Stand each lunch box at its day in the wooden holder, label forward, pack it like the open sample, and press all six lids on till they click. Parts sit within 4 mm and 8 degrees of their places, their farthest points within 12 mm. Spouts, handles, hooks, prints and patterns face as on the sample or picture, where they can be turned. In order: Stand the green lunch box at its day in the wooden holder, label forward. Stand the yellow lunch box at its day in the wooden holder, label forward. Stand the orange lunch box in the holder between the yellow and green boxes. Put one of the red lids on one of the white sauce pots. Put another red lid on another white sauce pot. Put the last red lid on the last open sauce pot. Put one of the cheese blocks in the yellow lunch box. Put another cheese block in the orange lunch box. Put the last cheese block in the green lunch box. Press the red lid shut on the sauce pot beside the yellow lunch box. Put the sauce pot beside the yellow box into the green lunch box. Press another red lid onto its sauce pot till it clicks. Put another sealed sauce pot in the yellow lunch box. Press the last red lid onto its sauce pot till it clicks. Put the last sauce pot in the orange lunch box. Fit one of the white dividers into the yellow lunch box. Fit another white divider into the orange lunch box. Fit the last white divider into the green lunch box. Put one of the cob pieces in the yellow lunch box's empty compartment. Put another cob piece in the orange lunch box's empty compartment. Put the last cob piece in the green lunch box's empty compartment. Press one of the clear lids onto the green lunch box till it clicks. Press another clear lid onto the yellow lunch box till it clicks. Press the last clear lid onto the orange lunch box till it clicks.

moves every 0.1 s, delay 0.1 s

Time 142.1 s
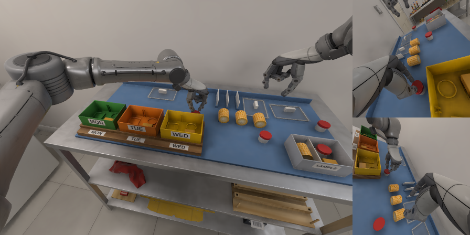C542 R583567361500600500443500582027t514521634i516581635m507547580r489543571e646544272 L521603379501600500402500478004t516464634i517435635m507453580r489457571e420542332 E500542

L499506499
L500505499
L499505499i499500500
L499508499
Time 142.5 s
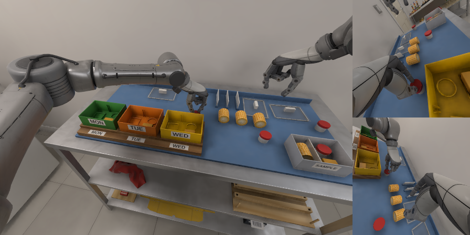C542 R583567361500600500443500582027t514521634i516581635m507547580r489543571e647544273 L521605379501600500403501478004t516465634i517435635m507453580r489457571e420544332 E500542

L499510499
L499513499500500501500t500499500
L498515499i499498501
L498517499t500498500i500499501
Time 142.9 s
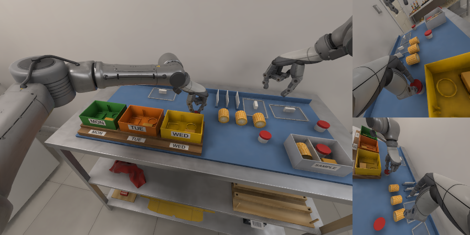C542 R583567361500600500443500582027t514521634i516581635m507547580r489543571e647544273 L522605380500600501402500478004t516465634i517436635m507453580r489457571e420545333 E500542

Lt501491498i501506498m500500498r500500498
Lt501485496i502512496m500500496r500500497
Lt501485496r500500497
Lt501487496m500500497r500500497
